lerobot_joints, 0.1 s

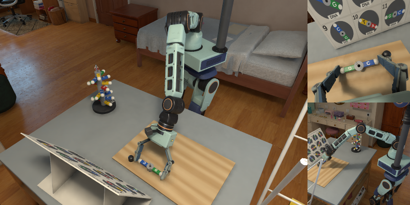R joints -37 67 12 69 116 -25 75, 623 469 861, 53 17 -83, 32 -95 1, 127. Torso joints 433. Base. Camera 892 942 1641, -42 -66 -63, -84 55 -2
{"j1.pos": -36.9, "j2.pos": 67.1, "j3.pos": 11.7, "j4.pos": 68.8, "j5.pos": 116.1, "j6.pos": -24.8, "j7.pos": 74.5, "grip.pos": 92, "t1.pos": 432.7, "forward.pos": 0.0, "left.pos": 0.0, "turn_left.pos": 0.0}

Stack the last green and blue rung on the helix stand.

{"j1.pos": -36.5, "j2.pos": 66.0, "j3.pos": 12.3, "j4.pos": 69.5, "j5.pos": 116.4, "j6.pos": -25.4, "j7.pos": 73.9, "grip.pos": 81, "t1.pos": 432.7, "forward.pos": 0.2, "left.pos": -0.1, "turn_left.pos": 0.0}
